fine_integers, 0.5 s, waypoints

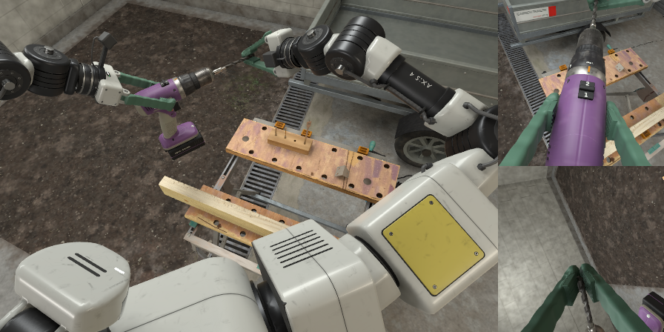R 700 -402 453, 80 36 -47, -47 -10 -88, 0. L 654 -154 443, 12 -75 -65, -99 -17 1, 55. Camera 52 -193 948, 53 -15 -83, -35 -94 -6
69966,-40195,45313,-17247,12451,-6355,0,65444,-15387,44264,18690,-15706,8548,5468

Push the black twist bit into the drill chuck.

69783,-40196,45415,-17196,12454,-6392,2400,65392,-15180,44728,18902,-15500,8601,4552
